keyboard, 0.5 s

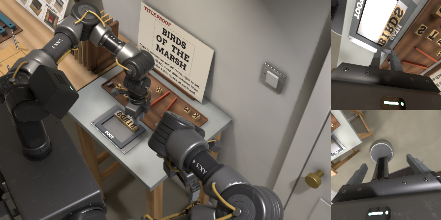R 54 1088 613, 0 100 0, 51 0 -86, 110. L -80 1429 1071, 0 100 0, 48 0 88, 25. Camera 2347, 1 79 62, 100 -1 0

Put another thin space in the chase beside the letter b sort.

L> a5 f8 s19 e13 x25
